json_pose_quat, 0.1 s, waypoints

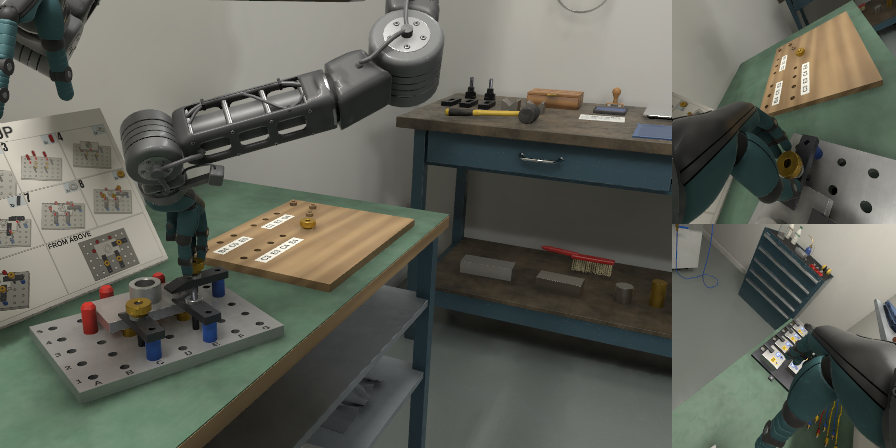R 635 -48 371, 0 0 -100, 100 0 0, 96, tips 15 -12 123, 21 106 124, 4 106 125, -13 107 122. L 337 -31 86, 1 1 -100, 98 21 1, 38, tips 15 -21 124, 24 -74 125, 6 -73 125, -10 -42 61. Base. Camera 1220 391 471, -92 -21 -32, -22 97 1
{"right": {"position": [0.635, -0.048, 0.371], "rotation": [0.000, 0.707, 0.707, 0.000], "gripper": 0.096, "thumb": [0.015, -0.012, 0.123], "index": [0.021, 0.106, 0.124], "middle": [0.004, 0.106, 0.125], "ring": [-0.013, 0.107, 0.122]}, "left": {"position": [0.337, -0.031, 0.086], "rotation": [0.001, -0.629, -0.777, -0.007], "gripper": 0.038, "thumb": [0.015, -0.021, 0.124], "index": [0.024, -0.074, 0.125], "middle": [0.006, -0.073, 0.125], "ring": [-0.010, -0.042, 0.061]}, "base": [0.000, 0.000, 0.000]}

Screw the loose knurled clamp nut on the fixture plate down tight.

{"right": {"position": [0.634, -0.048, 0.370]}, "left": {"position": [0.337, -0.030, 0.085], "rotation": [0.001, -0.322, -0.947, -0.004], "gripper": 0.031, "thumb": [0.015, -0.026, 0.124], "index": [0.024, -0.068, 0.126], "middle": [0.006, -0.068, 0.125], "ring": [-0.010, -0.041, 0.066]}}
